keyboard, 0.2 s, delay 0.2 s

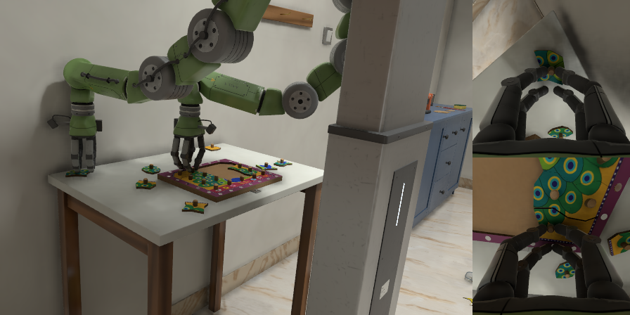R -121 330 1116, 0 100 0, -52 0 -85, 11, tips 19 -14 147, 18 13 147, -18 9 146, -18 -7 146. L -408 339 1069, 0 100 0, -22 0 97, 9, tips 18 13 147, 18 -13 147, -18 -12 147, -18 12 147. Base. Camera 363, 2 26 97, 100 -7 0

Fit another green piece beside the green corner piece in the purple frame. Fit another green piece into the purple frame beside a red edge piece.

R> r16 w4 q1 z10 index 0 1 -1 middle 0 3 0 ring 0 -4 0 L> d5 r17 w1 q1 x2 thumb 0 -2 0 index 0 3 -1 middle 0 2 -1 ring 0 -2 -1
